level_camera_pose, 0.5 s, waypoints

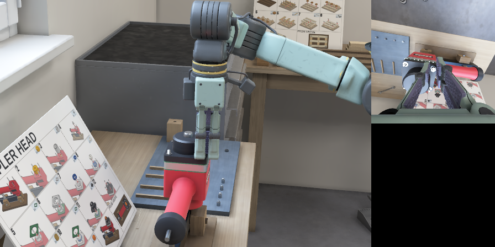R 51 428 1037, 0 100 0, 1 0 -100, 15. Base. Camera 628, 1 34 94, 100 -3 0
R513607509500600500501500400015 B500500500

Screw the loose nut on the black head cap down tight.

R513607508500600500438500421007
